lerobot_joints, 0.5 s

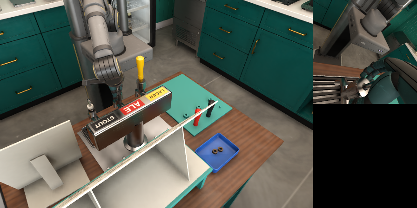R joints 39 45 17 68 0 103 -161, 417 -183 205, 0 0 -100, -74 68 0, 45, tips 13 10 105, 20 68 105, 6 68 105. Torso joints 553. Base. Camera 968 -458 747, -54 46 -71, 63 77 2
{"j1.pos": 39.2, "j2.pos": 45.3, "j3.pos": 16.8, "j4.pos": 68.0, "j5.pos": -0.4, "j6.pos": 103.4, "j7.pos": -160.7, "grip.pos": 56, "thumb_x.pos": 12.7, "thumb_y.pos": 10.1, "thumb_z.pos": 104.7, "index_x.pos": 20.3, "index_y.pos": 67.8, "index_z.pos": 105.5, "middle_x.pos": 5.5, "middle_y.pos": 68.5, "middle_z.pos": 105.4, "t1.pos": 553.5, "forward.pos": 0.0, "left.pos": 0.0, "turn_left.pos": 0.0}

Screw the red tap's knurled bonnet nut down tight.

{"j1.pos": 40.0, "j2.pos": 44.9, "j3.pos": 16.3, "j4.pos": 68.5, "j5.pos": 2.5, "j6.pos": 102.3, "j7.pos": -156.5, "grip.pos": 38, "thumb_x.pos": 12.7, "thumb_y.pos": 16.2, "thumb_z.pos": 104.7, "index_x.pos": 20.3, "index_y.pos": 58.8, "index_z.pos": 105.5, "middle_x.pos": 5.5, "middle_y.pos": 60.4, "middle_z.pos": 105.5, "t1.pos": 553.5, "forward.pos": 0.1, "left.pos": 0.0, "turn_left.pos": 0.0}
